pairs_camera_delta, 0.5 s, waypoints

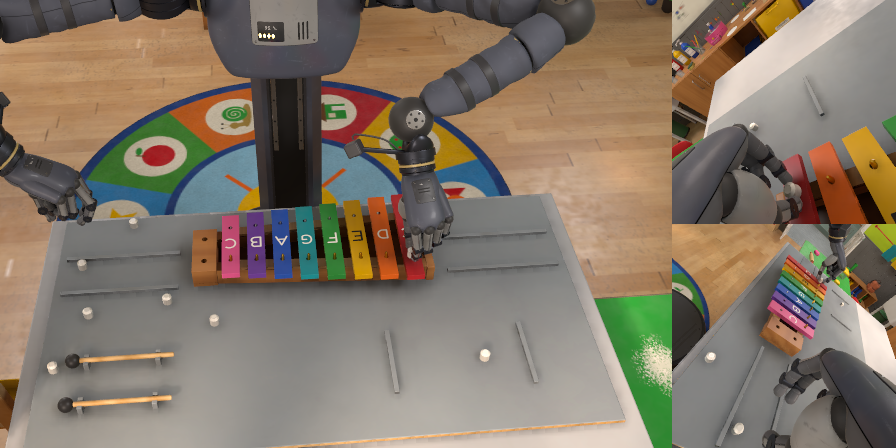R -446 -16 1373, -1 71 71, 100 0 1, 35, tips 15 22 124, 24 72 125, 6 72 125, -10 41 66, -22 39 60. L 131 43 1409, -1 71 71, -24 -69 68, 5, tips 15 -32 125, 16 -60 125, 6 -44 71, -10 -40 63, -21 -40 57. Camera 1104, 1 -71 -71

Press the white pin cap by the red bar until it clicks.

R: position x=+0 y=+0 z=+0 grip=+1 thumb thumb_x=+0 thumb_y=+0 thumb_z=+0 index index_x=+0 index_y=+0 index_z=+0 middle middle_x=+0 middle_y=-1 middle_z=+0 ring ring_x=+0 ring_y=+0 ring_z=+0 little little_x=+0 little_y=+0 little_z=+0 | L: position x=+25 y=+19 z=-37 rotation rx=-0.1 ry=+7.1 rz=+6.9 grip=+4 thumb thumb_x=+0 thumb_y=+3 thumb_z=+0 index index_x=+0 index_y=-3 index_z=+0 middle middle_x=+0 middle_y=+0 middle_z=+0 ring ring_x=+0 ring_y=+0 ring_z=+0 little little_x=+1 little_y=+0 little_z=+1
